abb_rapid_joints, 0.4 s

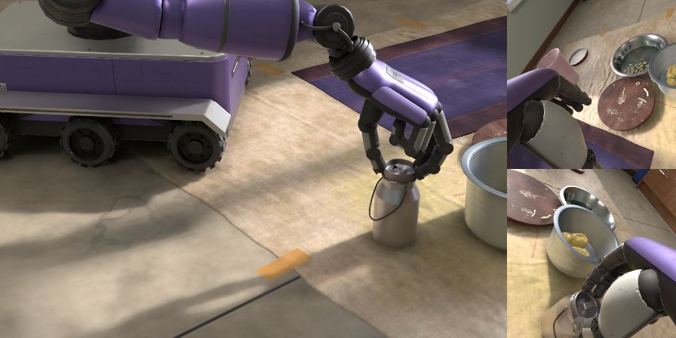R joints 22 38 -25 90 20 -46 28, 745 -487 180, 0 0 -100, 100 0 0, 54, tips 27 42 217, 42 121 219, 11 123 219, -17 76 98, -39 74 89. L joints 55 7 -58 98 5 -93 58, 774 -34 445, 0 0 -100, -100 0 0, 168, tips 26 18 216, 37 -182 218, 7 -183 219, -22 -184 213, -49 -181 180. Torso joints 155. Camera 676 -2007 1014, -13 86 -49, 99 14 -3
T_ROB_R: MoveAbsJ [21.7,37.9,-25.2,90.3,20.3,-45.8,28.2], vmax, fine, tool0;
T_ROB_R: g_MoveTo 53.7;
T_ROB_R: Set_thumb [27.1,42.0,217.3];
T_ROB_R: Set_index [41.6,120.8,219.0];
T_ROB_R: Set_middle [11.0,123.0,218.6];
T_ROB_R: Set_ring [-17.4,75.5,97.6];
T_ROB_R: Set_little [-38.8,73.7,89.1];
T_ROB_L: MoveAbsJ [54.9,7.0,-58.0,98.3,4.9,-93.1,58.4], vmax, fine, tool0;
T_ROB_L: g_MoveTo 168.0;
T_ROB_L: Set_thumb [26.3,18.5,216.2];
T_ROB_L: Set_index [36.9,-182.3,218.3];
T_ROB_L: Set_middle [7.0,-182.9,219.3];
T_ROB_L: Set_ring [-21.9,-183.9,212.8];
T_ROB_L: Set_little [-49.0,-180.8,180.0];
Set_torso [155.2];

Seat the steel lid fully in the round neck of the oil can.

T_ROB_R: MoveAbsJ [21.8,37.9,-25.2,90.4,20.2,-45.8,28.2], vmax, fine, tool0;
T_ROB_R: g_MoveTo 38.9;
T_ROB_R: Set_thumb [29.9,78.3,207.3];
T_ROB_R: Set_index [39.1,103.5,215.0];
T_ROB_R: Set_middle [10.7,106.2,213.6];
T_ROB_R: Set_ring [-17.7,76.0,97.1];
T_ROB_R: Set_little [-37.9,72.8,89.2];
